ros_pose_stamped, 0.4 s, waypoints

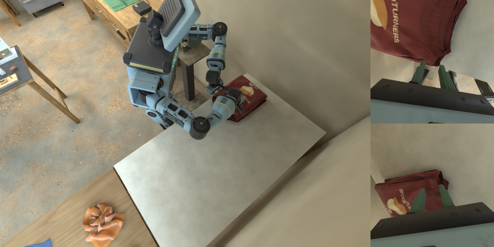R 526 -115 147, 22 13 -97, -67 -70 -25, 35. L 380 24 145, 17 19 -97, -66 -70 -26, 33. Base. Camera 373 -818 1215, -14 46 -88, 98 17 -7
right_pose: {position: {x: 0.5256, y: -0.1146, z: 0.1474}, orientation: {x: -0.919, y: 0.373, z: -0.079, w: 0.102}}
right_gripper: {position: 0.0346}
left_pose: {position: {x: 0.3801, y: 0.0237, z: 0.1452}, orientation: {x: -0.922, y: 0.366, z: -0.044, w: 0.122}}
left_gripper: {position: 0.0334}
base: {forward: 0.0000, left: 0.0000, turn_left: 0.000}

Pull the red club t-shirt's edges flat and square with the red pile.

right_pose: {position: {x: 0.5338, y: -0.1101, z: 0.1454}, orientation: {x: -0.845, y: 0.531, z: -0.019, w: 0.064}}
right_gripper: {position: 0.0316}
left_pose: {position: {x: 0.3834, y: 0.0296, z: 0.1433}, orientation: {x: -0.838, y: 0.529, z: -0.044, w: 0.126}}
base: {forward: 0.0000, left: -0.0001, turn_left: 0.000}
